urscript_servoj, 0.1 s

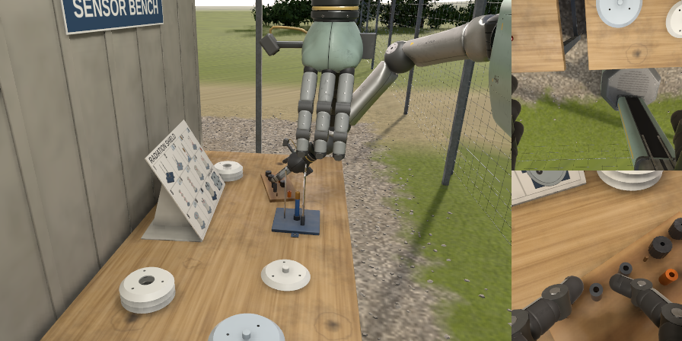R joints 75 49 -129 75 0 -30 -150, 688 -440 74, 73 -16 -67, -18 -98 5, 22, tips 0 -21 145, 23 98 133, 0 19 147, -23 102 129. L joints 156 51 -140 113 -84 36 -134, 447 352 496, 0 0 -100, 0 -100 0, 126, tips 0 76 145, 23 -74 147, 0 -74 147, -23 -74 147. Torso joints 939. Base. Camera 397 915 660, 25 -89 -38, -96 -27 0
servoj([1.3023, 0.8563, -2.2493, 1.3110, 0.0012, -0.5158, -2.6246]) # right
rq_move(210) # right
set_thumb([0.000, -0.021, 0.145]) # right
set_index([0.023, 0.098, 0.133]) # right
set_middle([0.000, 0.019, 0.147]) # right
set_ring([-0.023, 0.102, 0.129]) # right
servoj([2.7310, 0.8932, -2.4418, 1.9722, -1.4631, 0.6318, -2.3337]) # left
rq_move(0) # left
set_thumb([0.000, 0.076, 0.145]) # left
set_index([0.023, -0.074, 0.147]) # left
set_middle([0.000, -0.074, 0.147]) # left
set_ring([-0.023, -0.074, 0.147]) # left
set_torso([0.939])
set_base([0.000, 0.000, 0.0000])

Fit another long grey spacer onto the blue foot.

servoj([1.3001, 0.8539, -2.2493, 1.3081, 0.0017, -0.5160, -2.6234]) # right
rq_move(211) # right
set_thumb([0.000, -0.020, 0.145]) # right
set_index([0.023, 0.103, 0.128]) # right
servoj([2.7293, 0.8919, -2.4420, 1.9701, -1.4624, 0.6320, -2.3345]) # left
set_base([0.000, 0.000, 0.0001])
